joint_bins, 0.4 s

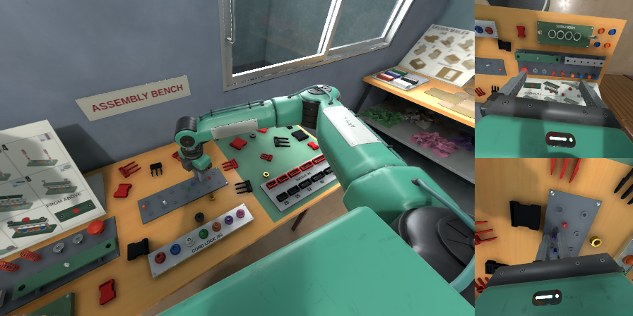R joints 84 28 -97 101 83 -81 -44, 554 -75 27, -1 -1 -100, -89 -46 1, 16. L joints 101 82 -73 127 -71 111 -132, 386 401 286, -1 0 -100, 0 100 0, 110. Torso joints 559. Base. Camera 127 -32 569, 61 -28 -74, -42 -91 0

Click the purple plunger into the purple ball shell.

128 129 128 129 128 129 128 0 128 128 128 128 128 128 128 255 128 128 128 128
